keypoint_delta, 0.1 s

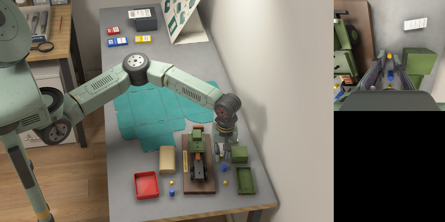R 182 1161 964, 0 100 0, 100 0 0, 18. Base. Camera 1183, -1 69 72, 100 2 0

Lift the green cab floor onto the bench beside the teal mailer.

R500481500460500500540500500 B500500500
